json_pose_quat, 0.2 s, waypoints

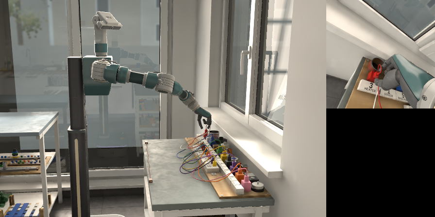R 685 32 895, 6 6 -100, 99 -17 5, 13, tips 16 28 125, 15 67 125, 7 44 74, -10 40 66, -21 39 60. Base. Camera 182 -1980 1434, 11 97 -20, 99 -12 1
{"arm": {"position": [0.685, 0.032, 0.895], "rotation": [0.003, -0.762, -0.646, -0.041], "gripper": 0.013, "thumb": [0.016, 0.028, 0.125], "index": [0.015, 0.067, 0.125], "middle": [0.007, 0.044, 0.074], "ring": [-0.010, 0.040, 0.066], "little": [-0.021, 0.039, 0.060]}, "base": [0.000, 0.000, 0.000]}

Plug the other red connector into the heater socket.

{"arm": {"position": [0.650, 0.027, 0.925], "rotation": [0.011, -0.760, -0.647, -0.051], "gripper": 0.012, "thumb": [0.015, 0.028, 0.125], "index": [0.015, 0.066, 0.125], "little": [-0.021, 0.039, 0.059]}, "base": [0.000, 0.000, -0.001]}
